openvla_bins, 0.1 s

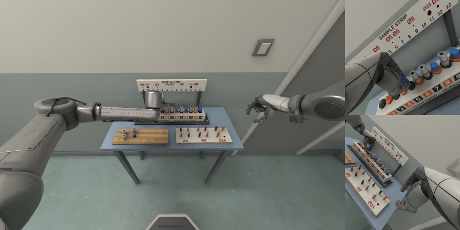R 357 6 520, -7 57 82, -34 -78 52, 17, tips 15 28 134, 17 73 135, 7 47 80, -11 44 72. L -70 -52 760, 0 54 84, 0 84 -54, 7, tips 16 -34 134, 17 -65 136, 7 -48 68, -11 -46 60. Base. Head 0 43. Camera 595, 0 -72 -69

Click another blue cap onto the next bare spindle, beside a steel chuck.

128 128 128 128 128 128 42 128 128 128 128 128 128 128 128 128 128 128 128 128 129 129 128 129 127 0 128 128 128 128 128 128 128 128 128 128 128 128 128 128 128 128 128
